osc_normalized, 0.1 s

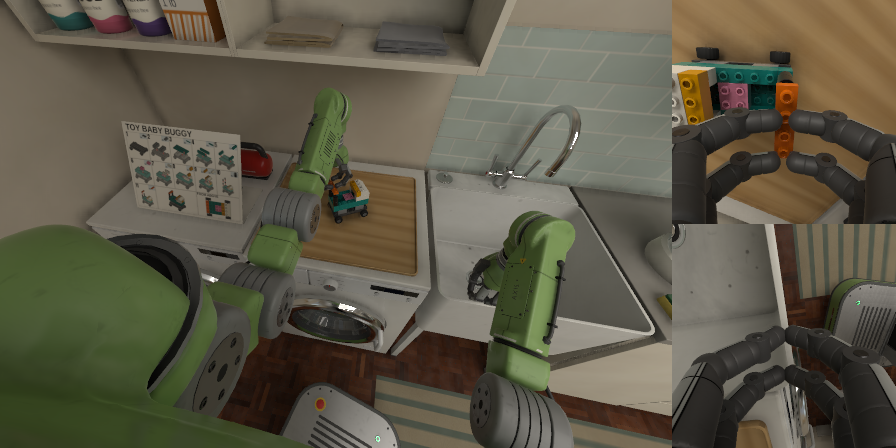R 509 -181 68, 0 0 -100, -99 -13 0, 0, tips 18 -5 146, 18 8 146, -18 7 146, -18 -6 145. L 644 316 143, -1 1 -100, -72 69 1, 4, tips 18 10 130, 18 -9 131, -18 -10 131, -18 10 131. Base. Camera 94 44 682, 58 27 -77, 43 -90 1

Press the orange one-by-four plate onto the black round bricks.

[0.000, 0.000, 0.000, 0.000, 0.000, 0.000, 1.00, 0.000, 0.000, 0.000, 0.000, 0.000, 0.000, 0.000, 0.000, 0.000, 0.000, 0.000, 0.000, 0.000, 0.000, 0.000, 0.000, 0.000, 0.000, 1.00, 0.000, 0.000, 0.000, 0.000, 0.000, 0.000, 0.000, 0.000, 0.000, 0.000, 0.000, 0.000, 0.000, 0.000, 0.000]
